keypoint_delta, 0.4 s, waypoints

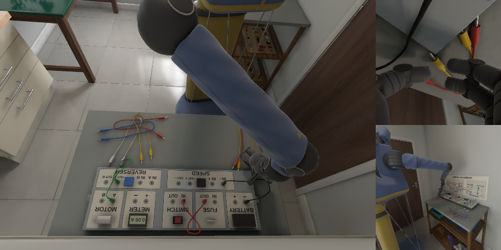R 342 754 264, 16 92 35, -66 -17 73, 20, tips 0 -22 158, 15 21 160, -15 21 160. Base. Camera 793, 7 86 51, 100 -8 0

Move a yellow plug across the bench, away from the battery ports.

R513536513499500501498500500t500500500i500500500m500500499
